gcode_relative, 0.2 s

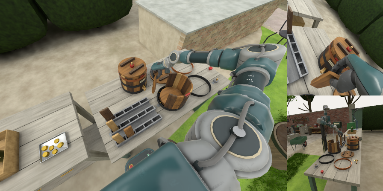R 511 -386 266, 0 1 -100, 84 54 1, 8, tips 14 33 124, 24 56 126, 6 57 125, -10 43 56, -22 42 51. Base. Head -31 58. Camera 112 -43 835, 45 -27 -85, -52 -85 0

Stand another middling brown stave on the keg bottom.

G91 G1 X7.4 Y-46.5 Z-4.9 A0.3 B0.2 C-12.7 S0.0
